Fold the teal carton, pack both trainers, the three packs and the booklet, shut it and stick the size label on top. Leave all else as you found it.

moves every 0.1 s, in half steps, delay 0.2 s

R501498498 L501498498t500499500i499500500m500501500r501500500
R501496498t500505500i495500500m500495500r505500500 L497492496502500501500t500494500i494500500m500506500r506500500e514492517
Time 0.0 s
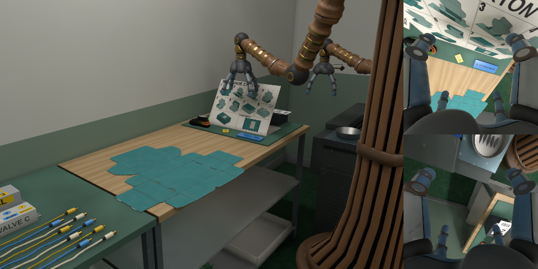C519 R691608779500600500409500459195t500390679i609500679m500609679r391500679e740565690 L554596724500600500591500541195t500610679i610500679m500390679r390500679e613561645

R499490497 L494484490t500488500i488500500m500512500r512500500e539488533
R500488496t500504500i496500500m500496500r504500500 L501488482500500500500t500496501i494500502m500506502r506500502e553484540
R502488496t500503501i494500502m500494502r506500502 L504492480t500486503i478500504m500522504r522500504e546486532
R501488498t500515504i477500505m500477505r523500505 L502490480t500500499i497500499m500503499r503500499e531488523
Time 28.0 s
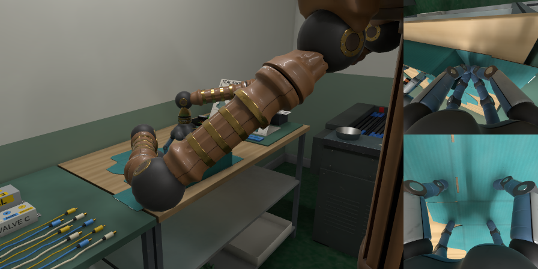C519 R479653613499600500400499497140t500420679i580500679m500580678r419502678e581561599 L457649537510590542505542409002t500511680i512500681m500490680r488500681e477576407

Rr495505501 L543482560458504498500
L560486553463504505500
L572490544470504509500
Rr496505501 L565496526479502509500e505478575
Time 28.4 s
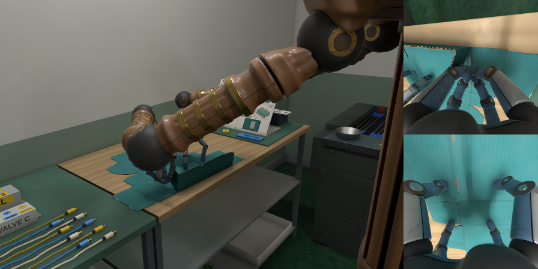C519 R479653613499600500400499497140t500420679i580500679m500580678r419501679e581561599 L463646547519597514505513401000t500509679i510501680m500492679r490500679e469567436

L547498514487500507500
Rr496504501 L524500506494500503500
L511502501
Rr496503501
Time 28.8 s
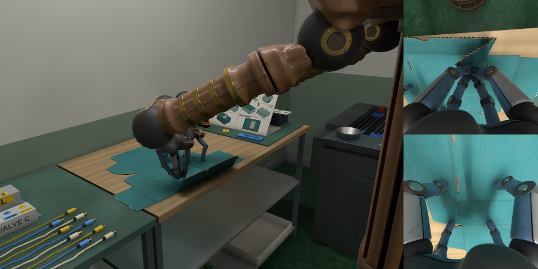C519 R479653613499600500400499497140t500420679i580500679m500580678r419502679e581561599 L475644553513599497503497400000t500509679i510501680m500492679r490500679e470562452

Ri504497501
L502496501r538500470
L504468505504500509500t500479485i467499475m500530477r531500477
Rr497503501 L510432507508500523500t500489493i482499488m500516489r517500489
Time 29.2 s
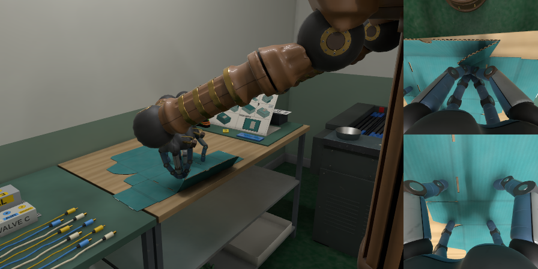C519 R479653613499600500400499497140t500420679i580500679m500580678r419501679e581561599 L477644553513599496503496400000t500509679i510501680m500492679r490500679e470562453

Ri504497502r497503502 L520422504514500528500t500504499i502500497m500497498r498500498e478472477
Rr497502502 L530434498518500526500t500504500i501500499m500497500r499500500e482480470
L549464486523500521500t500505500i505500499m500494500r495500500e494506453
L566492474529500518500t500501500i501500499m500498500r499500499e505532437
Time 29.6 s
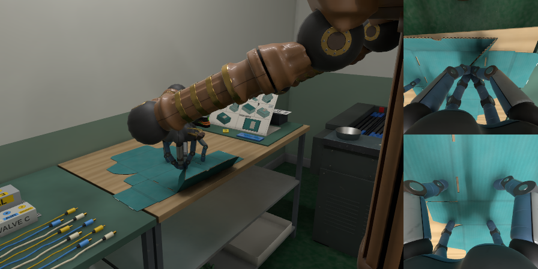C519 R479653613499600500400499497140t500420679i580500679m500580678r419501679e581561599 L479633555499600503503503400001t500511679i511500680m500490679r489500679e467558449

Rr497502501 L576508469532500517500t500506500i506500499m500493500r494500499e513546430
Ri503497501r498502501 L576508469532502517500t500511500i511500500m500489500r489500500e519548435
L552504480521502511500t500516500i516500500m500484500r484500500e516532458
L520502493t500514500i516500500m500484500r484500500e506512485
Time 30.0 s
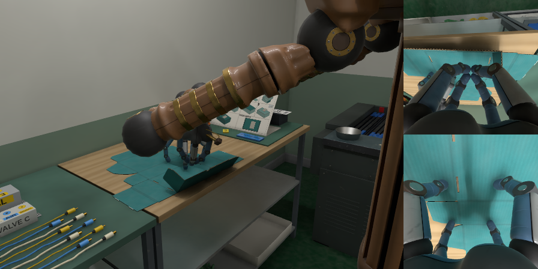C519 R479653613499600500400499496140t500420679i580500679m500580678r419501679e581561599 L491628550484596524501524403010t500515679i515500678m500485678r485500678e467563436

Ri504497501r499501501 Lt500509500
Lm500494501r494500501
L501500503
hold
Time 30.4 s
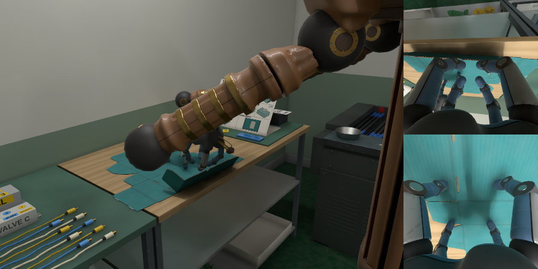C519 R479653613499600500400499496140t500420679i580500679m500580678r419501679e581561599 L498629548479592533499533406045t500532679i532500678m500468678r468500678e469567430

Ri503498501 L504508497503498504500t500499500i499500500m500501500r501500500
Rr499501500 L511522492513498514500r501500500
L515534490519498519500t500497500i497500501m500503500r503500500
L509542496518498517500t500495498i493500498m500509497r509500497
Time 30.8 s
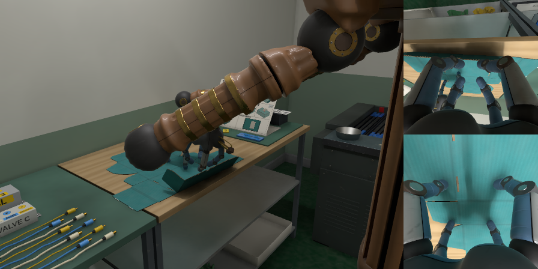C519 R479653613499600500400499496140t500420679i580500679m500580678r419500679e581561599 L498629548478592533499534406048t500534679i534500678m500466679r466500679e469567430

Rr500501501 L496548507512498511500t500499500i500499500m500501500r501500500e517524489
L482554517t500496500i496500500m500504500r504500500e510514503
Rr501501502 L480550521t500498501m500502501r502500501e507510508
L489528512t500496501m500504501r504500501
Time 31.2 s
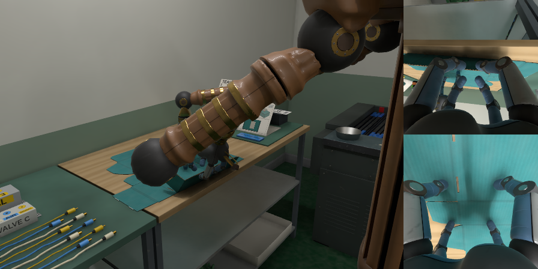C519 R479653613499600500400499496140t500420679i580500679m500580678r419501678e580561599 L498638547467584544496545411038t500530678i529500678m500472678r472500678e474574425

Rr501501502 Lt500496500i495500500m500504500r504500500
Rr501501502 Lt500495500m500505500r505500500
Ri502498501 Lt500495500i495500500m500506500r506500500
Ri502498502 Lt500495500i495500500m500505500r505500500
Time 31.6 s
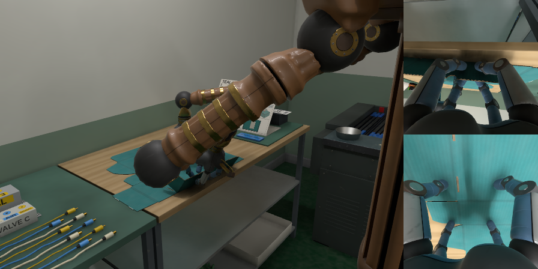C519 R479653613499600500400499496140t500420679i581500679m500580678r419500678e581561599 L496645550467584544496545411032t500526679i527500679m500474679r474500679e475576426

Lt500495500i495500500m500506500r506500500
Lt500495500i495500500m500506500r506500500
Rr502500502 Lt500495500i495500500m500506500r506500500
Ri502498501 Lt500495500i495500500m500506500r506500500
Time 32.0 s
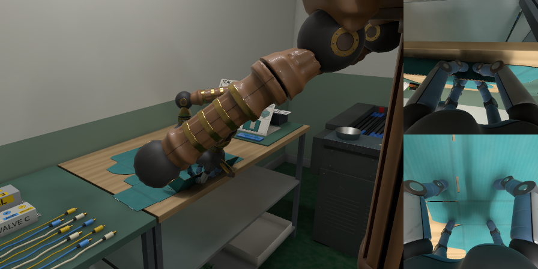C519 R479653613499600500400499496140t500420679i580500679m500580678r419500679e581561599 L496645550467584544496545411020t500520679i521500679m500480679r480500679e475575426

R509520496t500504500i497499501m500495501r505500501 Lt500495500i494500500m500506500r506500500
R508492498501500498500t500505500i496500500m500495500r505500500e502492505 Lt500500499i494500499m500506499r507500499
R512462504500500500500t500508500i491499500m500495500r509499500e513482518 Lt500495497i493500496m500508495r508500495
R518434517495500504500t500503500i496500500m500495500r504499500e528480531 Lt500484490i478499485m500524484r524501483
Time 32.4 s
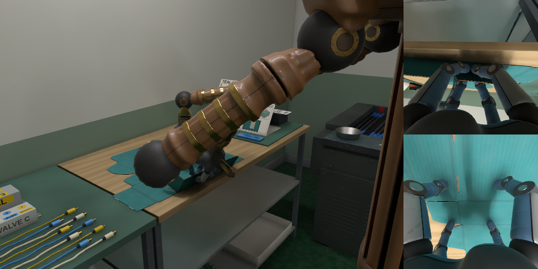C519 R479653613499600500400499496139t500421679i580501679m500579679r419501679e581561599 L496645550467584544496545411008t500514680i516500680m500487680r486500680e475575426

R533430527491500509500t500505500i493500500m500491500r507500500e548486537 Lt500473482i465498472m500536471r537501470
R551440544483500514500t500509500i490500500m500489500r510500500e574500540 Lt500471479i462498468m500540465r541501465
R562448558478500520500t500506499i491500499r509500499e588508539 Li463498470m500540466r540501466
R566454563475500521500t500501500i499500500m500499500r501500500e589512533 Li464498471
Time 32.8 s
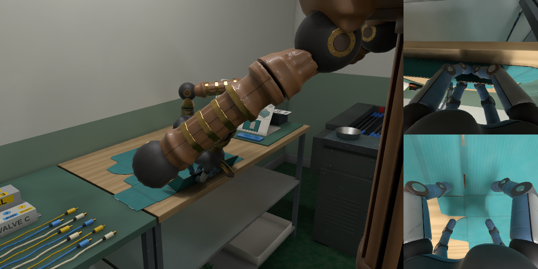C519 R483642616496600497400496496125t500427679i573500679m500572679r427500679e589558606 L495645550467584544496545411003t500512678i512501677m500489678r489499678e475575426

R559464555479492523500t500503500i498500500m500496500r503500500e579516522 L509496496498500499500t500473481
R544486533486470529500t500509500i495500500m500495500r505500500e569526508 L525488484493498492500
R531506514497452535500t500512500i488500500m500491500r511500500e556530498 L538480475487494486500
R526512507501446537500t500506500i490500499m500490499r510500499 L545476472486494483500
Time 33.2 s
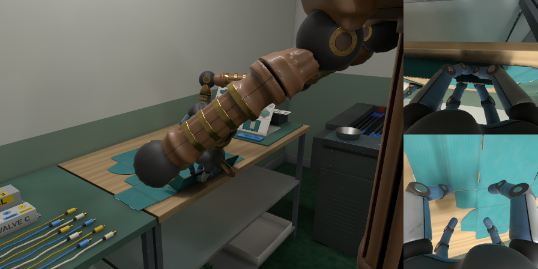C519 R495632629481596482402480496112t500433679i567500679m500565679r434500679e610561614 L496644550467584543496545411002t500511677i511501677m500490678r490499678e475576426

R526514507501446537500t500512497i479500495m500479495r521500495 L547476473486494483500
R525514509502446538500t500502500i498500500m500498500r502500500 L547476473484494482500
R525514509502446538500t500503501i499500502m500500502r501500502 L547478473484494482500i465497472r540503467
R526512507501446537500t500503500i496500500m500497500r504500500 L544478474484494482500
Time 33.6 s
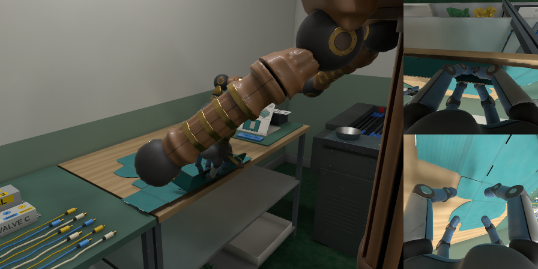C519 R501634631465589469420455460086t500445678i553500677m500552677r448500678e622568613 L506640544476591534505536407002t500511677i511501677m500490678r490499678e475576428

R525512509502446535500t500499501i500500501m500501501r500500501 L537472477486496483500e500498521
R523512508503446536500t500502500i497500500m500497500r503500500 L518458487491498488500
R523514508502446538500t500510498i487500497m500487497r513500497 L501446498493500492500
R521514507502448535500t500503500i499500500m500499500r501500500 L496442503493500492500
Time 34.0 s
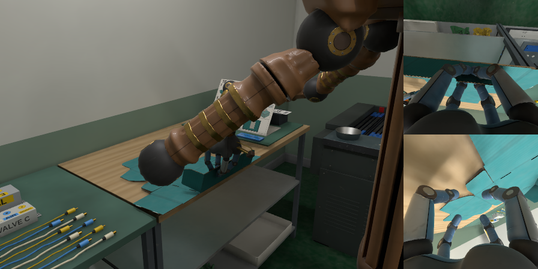C519 R506637633457578454459438434078t500450678i548500678m500548678r452500678e625572611 L515635539486596523512525404002t500511677i511501677m500490678r490499678e476577431

R519510506502452533500t500506499i491500498m500492498r509500498 L496446503495500493500
R516508504502460526500t500498502i505500502m500505502r495500502 L496456500497500494500i465496472r540504466
R514506503502466522500t500499501 L496464498497500496500
R512504502503468520500 L498466499497500496500e489482517
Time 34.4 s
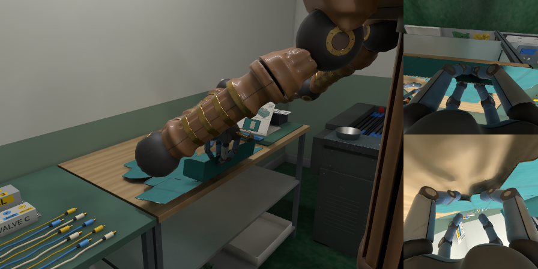C519 R511640635459566438505433426069t500454678i543500677m500543677r457500677e616570610 L515623539492598518514519403002t500511677i511501677m500490678r490499678e474573435

R510502499501478514500 L500476500497500496500
hold
L499498497t499474481i465495472
hold
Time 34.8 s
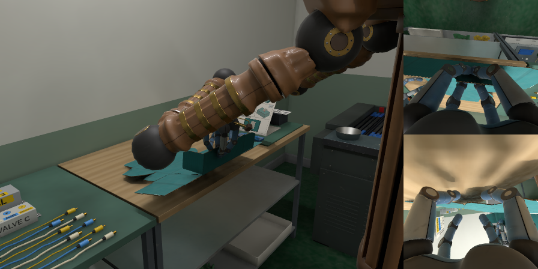C519 R513641636464561429532437429073t500454679i546500679m500546679r454500679e602564610 L515616539495599516514517402002t500511677i511501677m500490678r490499678e472570438

hold
hold
hold
R502496492 L498498495t499474481i466494473m499540466r540505466
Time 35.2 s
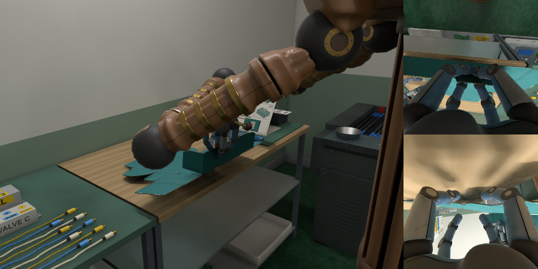C519 R513641636464561429532437429073t500454679i546500679m500546679r454500679e602563610 L515616539495599516514516402002t500511677i511501677m500490678r490499678e472570438

hold
hold
hold
R514502483500504500500
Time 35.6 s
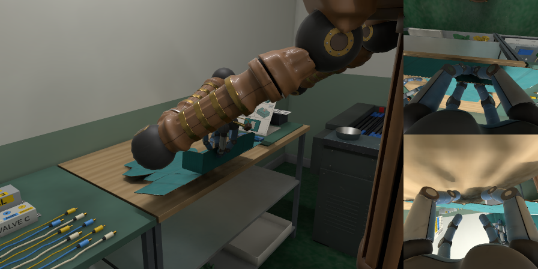C519 R513641636464561429532437429073t500454679i546500679m500546679r454500679e603564610 L514616539495599516514517402002t500511677i511501677m500490678r490499678e472570438

R522508471500510500500e578542499
R522508464500512500500
R496502457500508500500t500504499i494500499m500495499r506500499
R469500449t500502500i498500500m500498500r502500500
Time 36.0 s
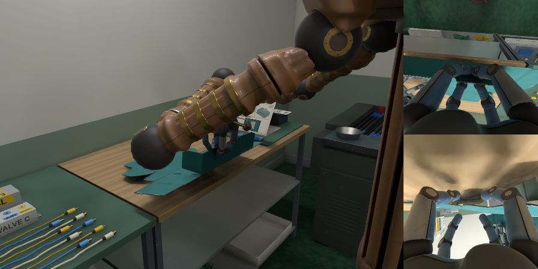C519 R516643632461561431528437428073t500454679i546500679m500546679r454500679e613569610 L514616539495599516514517402002t500511677i511501677m500490678r490499678e472570438

R455498444t500503499i495500499m500495499r505500499 Lt499474481i466493473r540506465
R458498448502500501500t500512496i483500494m500483494r517500494 L497502496
R472490467506500501500t500504501i496500501m500497501r504500501 L499516497
R488482484513502498500t500503502i497500502m500497502r501500502 L501532498499500497500
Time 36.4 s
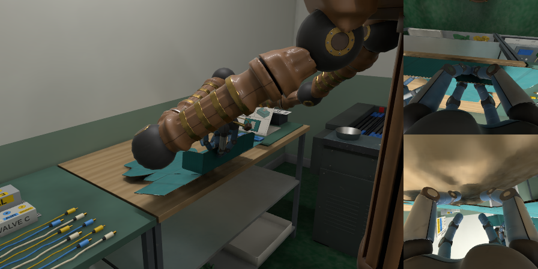C519 R509643622460562432527437427066t500457678i542500678m500542678r458500678e618576606 L514616539495599516514516402001t500511677i511501677m500490678r490499678e472570437

R491482488519504494500t500494502i502500503r498500503e516494509 L503542499
R486488483523504492500i497500501m500497501r503500501e515490510 L503546499t499474481i466492474
R485492481524504490500i496500500m500495500r505500500 L499548497t499474481
R484496480524504490500t500515495i484501493m500484493r516500493 L500550496501500503500t499474481r541506465
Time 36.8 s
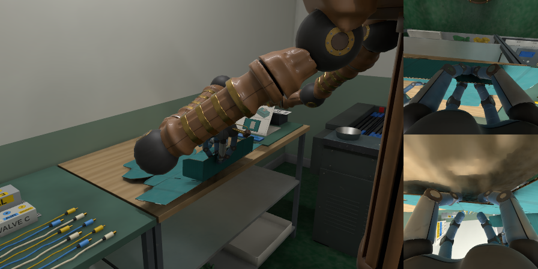C519 R505641619461570440523445420058t500459679i536499679m500537679r463500679e621577606 L514624539496599515514516402002t500511677i511501677m500490678r490499678e473572436

R484496480524504490500t500527489i470501483m500470483r529500483 L500550496503500504500t499474481i467492474
R485498478523504487500t500532484i463501475m500464475r536500475 L505548496504500505500t499474481e510514490
R483502477523506487500t500519490i474501483m500476484r524500484 L506546494505500507500t498473481e507510490
R483506482519506490500t500510497i480503488m501485492r516499492 L507544490504500509500t498473481
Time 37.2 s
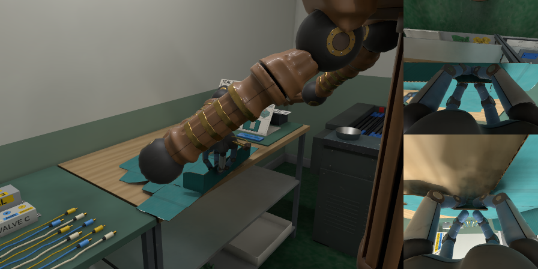C519 R502641615466583455517459410017t500477671i517498670m499514669r485500669e623576608 L514635539495598517514517403002t500511677i510501677m499490678r489500678e476577433

R501514503500502504500t500503501i487503494m500488495r512500495 L507528490504498509500t498474481
R520522522477500522500t500501501i491503496m500493497r508500496 L509510491506498510500t498473480i467492474m500540465
R529526534468502530500t500500498i497501497m500497497r503499497 Lt498473480
R528524533469502528500i499500498m500499498r501499498 L505498496t498473480
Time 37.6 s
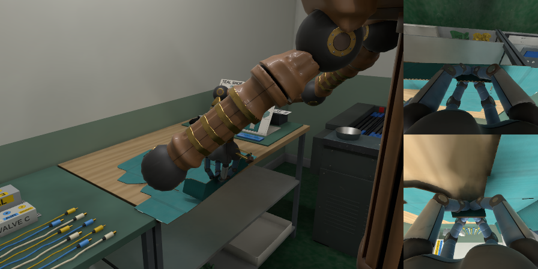C519 R500644613466585460514463408007t500485670i513497670m500511669r489501669e622575608 L515643538488597521514523404002t500511677i511501677m499490678r489499678e478580430

R518514521481500519500r501499498 Lt498473480r541507464
R507502508i498500498 Lt498473480i467491474
Lt498473480
R502496501500502500500t500502499i498500498 Lt498473480
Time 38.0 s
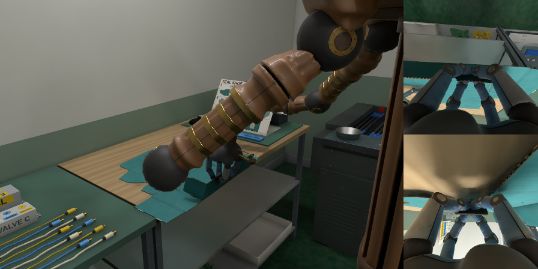C519 R504648618453569446522450417010t500484669i514497669m499514669r487501668e626583602 L516643538486596523513524404002t500511677i511501677m499490678r489499678e479580429

Rm501496497r503499498 Lt499479486i474493482m500532476r533506475
R504498502i497500497m501495496r503499497 Lt500493496i491497495m500512493r512502493
Rt500502498r504498497 Lt500501500i501500500m500499500r499500500
Rt500503498i496500498m501494496 Lt500501500
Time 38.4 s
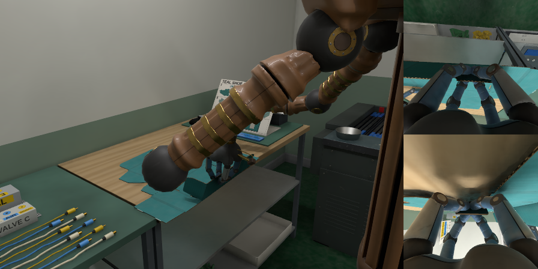C519 R504648618452569446521449416010t500484669i514497669m499513669r487501668e626583602 L516643538487596523513524404002t500511678i511501677m499490678r489499678e479580429

Rm501494496r504499497 L500498496500500500500t500501499i501499499m500499499r499501499
Ri496501498r505499497 Lt500501499i501499499m500499499r499501499
Rt500503498m502494495 Lt500505499i505499499m500494499r494501499
Ri496501497m502493495r505499496 Lt500513500i514498500m501488500r486502499
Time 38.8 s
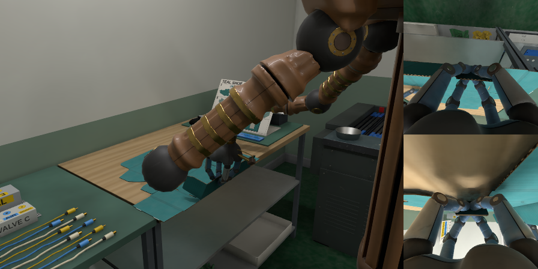C519 R504648618452569446521449416008t500484668i513497668m499513668r487501668e626583602 L516643538487597522513524404008t500514678i514502678m499487678r486498679e479580429

Rm501494496r504499497 Lt500513501i516498501m501488501r485502500
Rm500497499r502500499 Lt500507501i510499502r491501501
Ri496501497 L501492498t500503501m500495501
Rt500503498m500498499r501500499 L507464492503502504500t500506500i505500501m500492500r494500501
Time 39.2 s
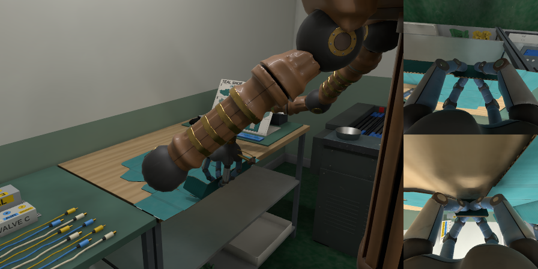C519 R504648618452569446521449416007t500485668i513497668m500512667r488500667e626583602 L516643538487597522513524404031t500527678i527500678m500476678r474500678e479580429

Ri495500497 L511438488504504505500t500504500i502500500m500495500r497500500
L504434493499504502500t500508500i507500500m500491500r492500500
Rm501497498r502500499 L492448502492504498500t500503500i503500500m500497500r497500500
L472468519484502491500t500507500i507500500m500493500r492500500e481468544
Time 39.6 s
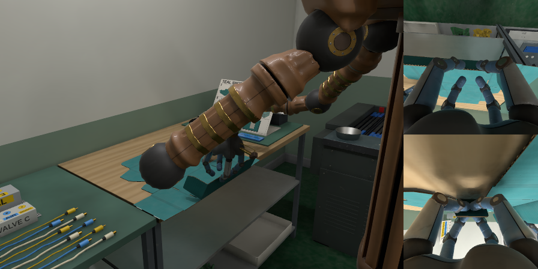C519 R504648618452569446521449416007t500485667i512497668m499512668r487500667e626583602 L517634537485596524511526404043t500532678i531500679m500469679r469500678e477578429

L454484530477500488500t500503500i503500500m500497500r497500500
Rm501496497 L446490537475500484500t500507500i508500500m500492500r492500500
L445492538477500483500t500503500i503500500m500496500r497500500
L445500538483500489500t500507500i508500500m500492500r492500500
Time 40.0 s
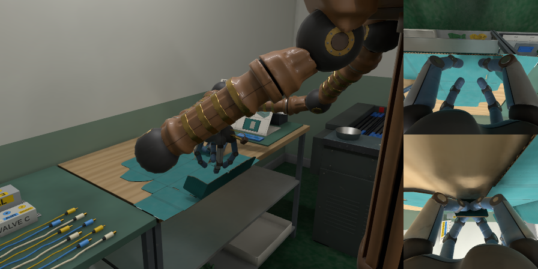C519 R504648618452569446521449416007t500485667i512497668m499512668r487500667e626583602 L510628541492599511511512401056t500538679i537500679m500463679r463500678e473572438

Rt500503499m501495497 L446512541491500495500t500503500i503500500m500497500r497500500
L452534538496500498500t500507500i508500500m500492500r492500500e501488532
Ri495500497 L461556529t500503500i503500500m500497500r497500500
Rm501494496 L478580515t500507500i508500500m500492500r492500500
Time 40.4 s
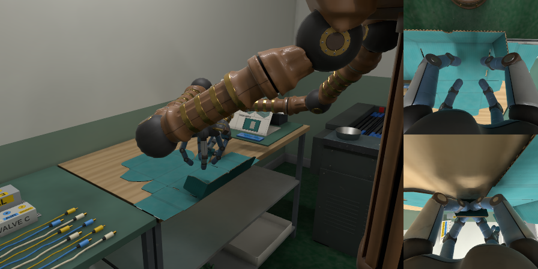C519 R504648618452569446521449416007t500485668i512497668m499512667r487500667e626583602 L498630550500600499511499401069t500544679i544500679m500456679r456500678e472567449

L495594502t500503500i503500500m500497500r497500500
L500584496t500507500i508500500m500492500r492500500e520530497
Ri494500497m502494496 L500564496t500511500i511500500m500489500r489500500e513520498
Rm502493496 L503546495t500515500i516500500m500484500r484500500
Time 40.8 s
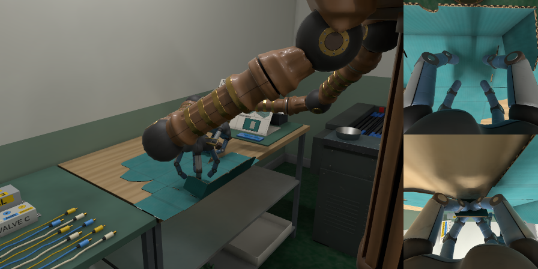C519 R504648618452569446521449416007t500485668i512497668m499512667r487500667e626583602 L494648554501600498511498401082t500551679i550500679m500450679r450500679e476571452

L502532496t500517500i517500500m500483500r483500500
Rt500503498m501493496 L501524494i517500501m499481501r483500501
L501524494t500510500i519500501m499481501r482500501
Rt500503497i494501496m501494495 L502524496t500508501i519501501m499482501r484500501
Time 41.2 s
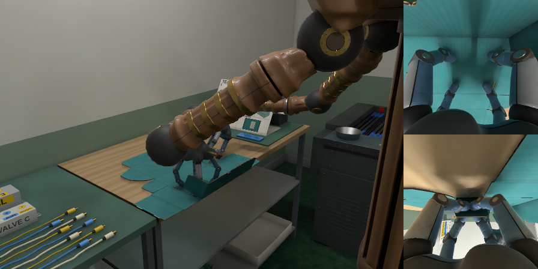C519 R504647618452569446521449416006t500485668i512497668m500511667r487500668e626583602 L494654554500600500511500401107t500566678i560500677m500439677r439500677e477574451

Lt500507501i520501501m499484501r484500501
Lt500506501i518500501m500486501r485499501
Rt500499499i499502497m502498496r498501500 Lt500506501r487499502
Rt500498499 Li512499502
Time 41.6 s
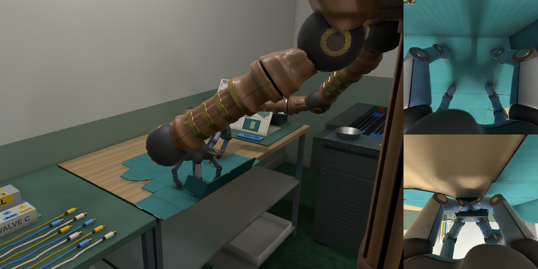C519 R504648618452569446521449416006t500485668i512497668m500511667r487500668e626583602 L493654554500600500511500401124t500571678i571501677m500428678r429501678e478574451

Ri500502497m502499496 Lm500491502
Rt500499500i500502498 Lt500502500i505499501m500496501r495499501
R497496501503498499500t500501500i498502498m501497498r502500499 Lt500490499i488500500m500515500r512500500
R489494508504496500500t500483510i515504510m500517512r485499509e481478515 Lt500478497i471500497m500531496r528500496
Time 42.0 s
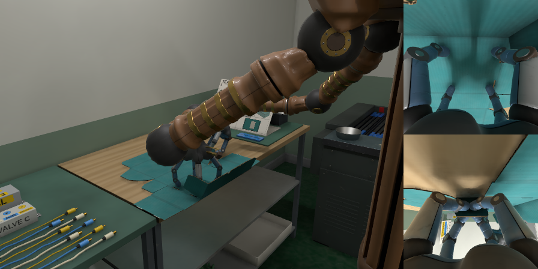C519 R504648618452569446521449416009t500483667i513497667m500512665r485501668e626583602 L493654554500600500511500401134t500575679i576500678m500422679r426500678e477574451

R486492508504496500500t500487509i508503508m499512511r492499507e476476514 Lt500469495i457500492m500545491r543500491
R493494505t500496504i499502502m499502504r501499501e483488507 Lt500479496i462499493m500534493r535500493
Rt500494504i514501506m499513506r489500505 Lt500496500i487500499m500506500r506500500
Ri518501507 L499500497500500500500t500504504i517500506m500482507r481500507
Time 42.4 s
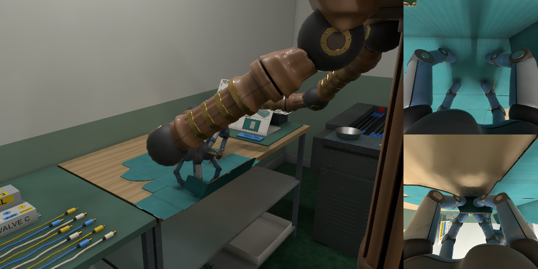C519 R502647620453570447523451416033t500470676i523499674m500523674r476500674e624580604 L494655553501600498511498401080t500555676i547500674m500456674r456500673e478574451

Ri520501507m500513505 Lt500511504i525500506m500470507r475500506
Ri511501503 Lt500516502i528500504m500462505r471500504
Ri500500499 Lt500514500i528500501m500459502r469500502
Ri495500498 L502508496i524500501m500462501r473499501
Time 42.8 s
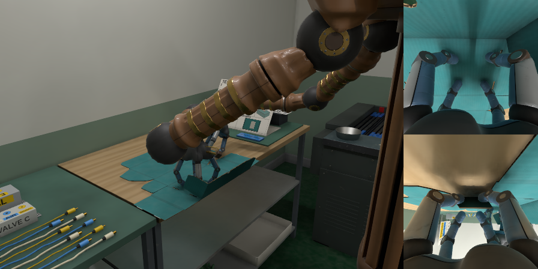C519 R502647620453571447523452416049t500465679i539500681m500534679r467500679e624580604 L494654553501600497511497401092t500561679i556500678m500450676r446500677e478573453

Lt500503500i517500500m500470500r480499500
R498500499i496500499 L501514498i499500500m500480499r487500499
R497500501t500501500 L503522499500502500500i492500500m500489500r494500500
R497500501500498500500 L503528499i489500500m500498500r497500500
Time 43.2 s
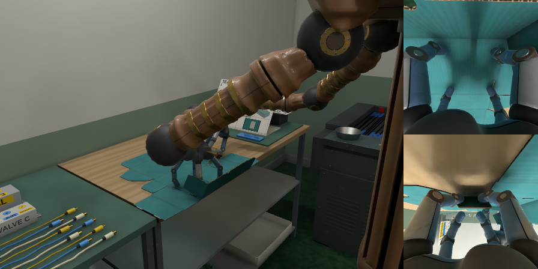C519 R502647620453571447523452416050t500465679i536500679m500535679r466500679e624580604 L494654553500600499511499401138t500572679i583500679m500414678r419500678e478574451

L502528496500500500500i488499501m500513502r501498501
Li487499501m500519501r503497501
Li485498501m500522501r506497502
Rt500505500i496500500m500495500r504500500 Li484498501m500524501r508496502
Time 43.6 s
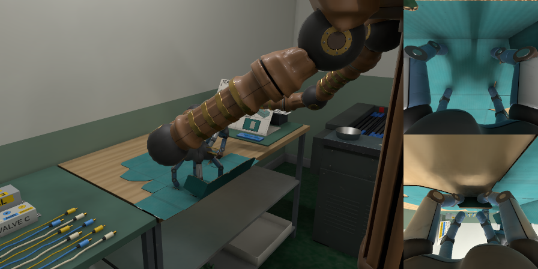C519 R502647620454570446524451416050t500465679i535500679m500535679r466500679e622579604 L494654554500600500511500401145t500573679i581501678m500409678r417502678e478574452

Ri495500500r505500500 Li482497501m501522500r510495502
Rt500500499m500495500r505500500 Lt500498500i481497501m501518500r512495502
Rt500498500i495500500m500495500r505500500 Li481497501m500514500r514495502
Rt500498500i495500500m500495500r505500500 Lt500498500i480497500r516495501
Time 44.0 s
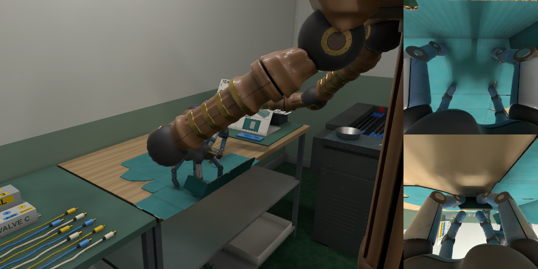C519 R502647620454571446524451416042t500469679i531500679m500531679r469500679e622579604 L494654554500600500511500401125t500573679i579501678m500429678r417502678e478574451

Ri500500499m500494500r505500500 Li479497500m500503500r518494501
Rm500494500r506500500 Li478497500m500500501r520494501
Ri501500500m500494500r506500500 Li479497500m500499501r522494501
R498500499m500494500r506500500 Li480498500m499497501r523494501
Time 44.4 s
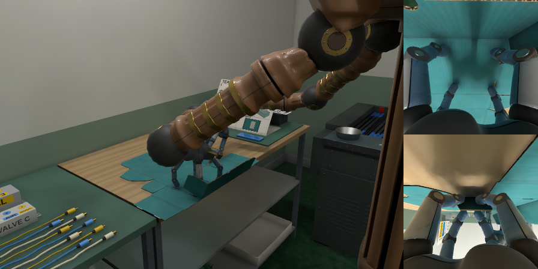C519 R502647620454571446524452416039t500467679i529500679m500525679r475500679e622579604 L494654554500600500511500401116t500572679i575500678m501436678r418501678e478574451

R497500501i500500501m500494500r506500500 Lt500501500i480498500m499495501r524495500
R496500503i500500499m500494500r506500500 L502530496m499493501r524495500
R497500501i500500499m500494499r506500499 Lm498492501r524496500
Rm500493499r507500499 Lm499491501r521497500
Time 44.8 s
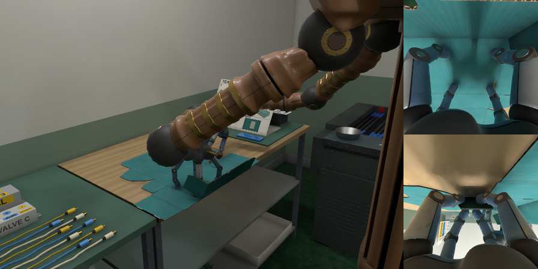C519 R501647621454571446524452416032t500467679i531500680m500518680r482500680e621579604 L494654554500600500511500401116t500572679i572500678m501436679r424499679e478574451

Rm500494499r506500499 Lm499491500
Rm500495500r505500500 Lm499491500
Rm500494500r506500500 Lm499492500r517498499
Rt500501500m500496499r504501499 Li486499500r516498499
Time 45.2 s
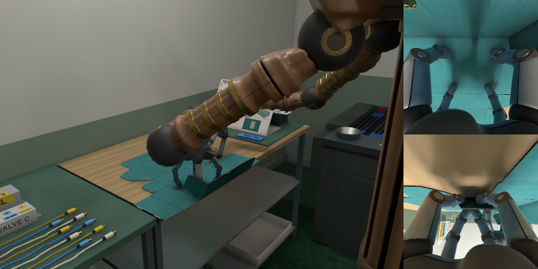C519 R501647621454571446524452416025t500467679i531500679m500512679r488499679e621579604 L494654554500600500511500401123t500572679i570499678m500429679r430498679e478574451

Rt500509497i488500495m499487492r513501492 Li487499501r514499499
Rt500518491i475500487m499475481r525502481 Li488499501r513499500
R500500500498500499500t500517491i476500487m498476482r524502482 Li489499501r511499500
R502504505497500501500t500505497i490501495m496486490r514504490 Li490499501r509500501
